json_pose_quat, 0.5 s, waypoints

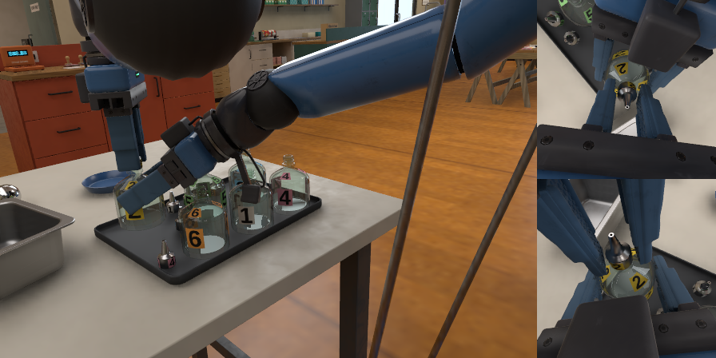R 452 265 82, 30 79 -53, 93 -36 0, 64. L 454 269 131, 0 -1 -100, -97 23 0, 28. Base. Camera -109 255 282, 90 -28 -34, -32 -95 -5
{"right": {"position": [0.452, 0.265, 0.082], "rotation": [0.277, -0.720, -0.494, -0.401], "gripper": 0.064}, "left": {"position": [0.454, 0.269, 0.131], "rotation": [0.003, 0.620, -0.785, 0.001], "gripper": 0.028}, "base": [0.000, 0.000, 0.000]}

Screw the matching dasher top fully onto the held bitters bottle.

{"right": {"position": [0.452, 0.265, 0.083], "gripper": 0.054}, "left": {"position": [0.453, 0.269, 0.131], "rotation": [0.001, 0.947, -0.320, -0.001]}}
